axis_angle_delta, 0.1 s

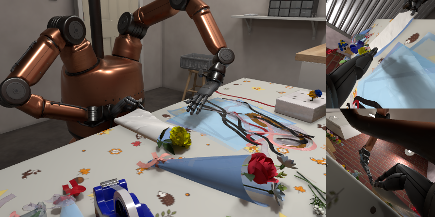R 340 -66 775, 84 46 -29, 26 13 96, 0, tips 10 36 105, 14 42 105, 5 37 58, -8 35 51. L 537 47 788, 1 -8 -100, -8 99 -9, 25, tips 47 -87 63, 23 -121 81, 3 -128 86, -15 -123 81. Camera 1054 -745 1148, -62 70 -35, 74 67 1

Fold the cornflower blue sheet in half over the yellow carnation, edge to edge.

right position: 0.3 0.3 0.0; thumb: 0.3 0.7 -0.2; index: 0.1 -0.7 -0.2; middle: 0.0 0.0 0.1; ring: 0.0 -0.1 0.0
left gripper: 2.5; thumb: 0.0 0.0 0.0; index: 0.0 0.0 -0.1; middle: 0.0 0.0 0.0; ring: 0.0 -0.1 -0.1
